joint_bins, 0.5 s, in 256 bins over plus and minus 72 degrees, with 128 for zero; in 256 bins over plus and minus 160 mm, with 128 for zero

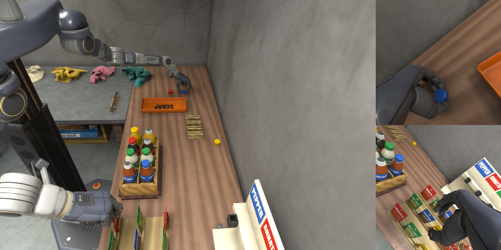R joints 99 68 -78 108 89 -74 -29, 389 -371 244, 0 -1 -100, 84 55 0, 37, tips 15 21 125, 23 73 125, 6 73 126, -10 40 66, -21 39 60. L joints 79 56 -75 39 80 -40 -37, 457 640 15, 0 0 -100, -97 -26 0, 26, tips 15 -25 125, 24 -66 126, 6 -67 126, -10 -41 66, -21 -39 59. Torso joints 654. Base. Camera 636 -624 834, -8 75 -66, 99 14 4

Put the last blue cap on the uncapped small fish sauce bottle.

128 128 128 128 128 128 128 100 128 128 128 128 128 128 128 128 128 128 128 128 128 128 128 128 128 128 129 128 128 129 23 129 118 124 128 133 126 128 133 125 128 128 126 128 128 126 128 128 128 128
